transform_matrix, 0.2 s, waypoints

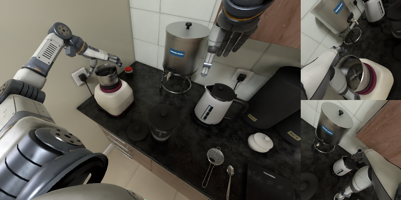R 439 56 1313, 0 0 -100, 100 0 0, 96, tips 15 -12 123, 21 106 124, 4 106 125, -13 107 122, -28 104 102. L 402 489 1119, -1 -2 -100, -85 53 0, 96, tips 15 34 109, 21 -127 109, 4 -128 110, -13 -128 106, -30 -123 86. Head 32 50. Camera 105 41 1494, 54 34 -77, 53 -85 0
right matrix: 0.001 1.000 -0.001 0.439 1.000 -0.001 0.000 0.056 0.000 -0.001 -1.000 1.313; gripper: 0.096; thumb: 0.015 -0.012 0.123; index: 0.021 0.106 0.124; middle: 0.004 0.106 0.125; ring: -0.013 0.107 0.122; little: -0.028 0.104 0.102
left matrix: -0.532 -0.846 -0.013 0.402 -0.846 0.532 -0.023 0.489 0.026 -0.001 -1.000 1.119; gripper: 0.096; thumb: 0.015 0.034 0.109; index: 0.021 -0.127 0.109; middle: 0.004 -0.128 0.110; ring: -0.013 -0.128 0.106; little: -0.030 -0.123 0.086
head: 0.559 0.874

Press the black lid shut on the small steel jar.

left matrix: -0.532 -0.847 -0.011 0.401 -0.846 0.532 -0.022 0.469 0.025 -0.002 -1.000 1.178; thumb: 0.015 0.022 0.118; index: 0.021 -0.105 0.124; middle: 0.004 -0.107 0.125; ring: -0.013 -0.107 0.122; little: -0.028 -0.103 0.103
head: 0.550 0.875
